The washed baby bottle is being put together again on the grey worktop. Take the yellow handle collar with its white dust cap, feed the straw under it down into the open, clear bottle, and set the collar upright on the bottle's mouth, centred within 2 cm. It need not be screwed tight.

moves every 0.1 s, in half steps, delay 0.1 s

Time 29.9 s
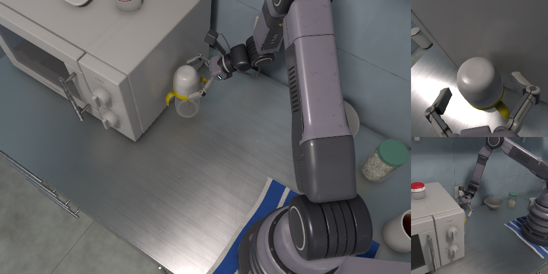C562 R494680390416555496495500600092

R556436502
R548438503
R532454501
R517474500
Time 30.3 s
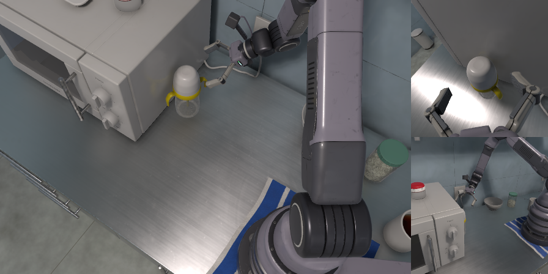C562 R503669390416555496495500600092

R507490500
hold
hold
hold
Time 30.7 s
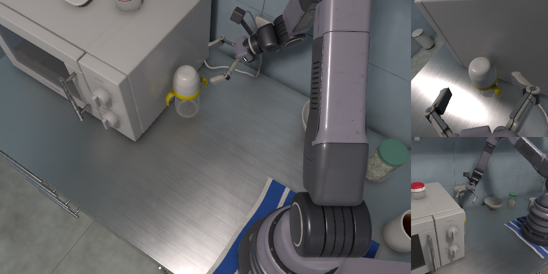C562 R504667390416555495495500600092

hold
hold
hold
hold
